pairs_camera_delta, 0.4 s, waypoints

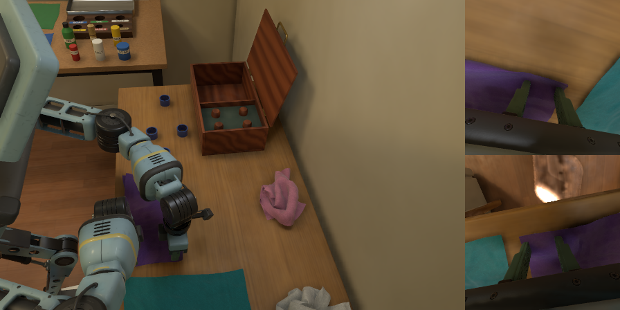R -274 271 1001, 1 66 75, -22 -73 64, 40. L -164 262 1019, -17 67 72, 21 74 -64, 40. Base. Camera 959, 7 -66 -74

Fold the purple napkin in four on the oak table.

R: position x=+1 y=+3 z=+2 rotation rx=-0.3 ry=+0.0 rz=+0.0 grip=-6 | L: position x=+0 y=+1 z=+3 rotation rx=+0.3 ry=+0.2 rz=+0.5 grip=-6 | base forward=+0 left=+0 turn_left=+0.0
